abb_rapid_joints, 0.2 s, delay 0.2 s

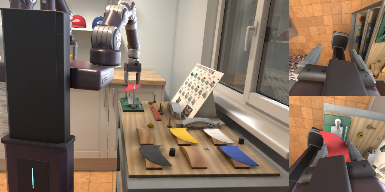R joints 4 52 11 77 0 41 -38, 541 -225 146, -1 0 -100, 55 -83 -1, 65. L joints -10 9 19 110 0 41 10, 393 131 289, 0 0 -100, 0 -100 0, 94. Torso joints 853. Base. Camera -1018 -489 455, 97 11 -24, 13 -99 6
T_ROB_R: MoveAbsJ [4.2,51.8,10.9,77.3,-0.1,40.5,-37.7], vmax, fine, tool0;
T_ROB_R: g_MoveTo 65.1;
T_ROB_L: MoveAbsJ [-10.0,9.4,19.2,110.4,-0.1,41.0,10.0], vmax, fine, tool0;
T_ROB_L: g_MoveTo 94.0;
Set_torso [852.5];
Set_base [0.0,0.0,0.0];

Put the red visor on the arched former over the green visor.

T_ROB_R: MoveAbsJ [3.8,58.7,13.0,73.8,-0.3,34.5,-37.4], vmax, fine, tool0;
T_ROB_R: g_MoveTo 55.6;
T_ROB_L: MoveAbsJ [-10.0,9.4,19.2,110.5,-0.1,41.0,10.0], vmax, fine, tool0;
Set_base [0.0,0.1,0.0];
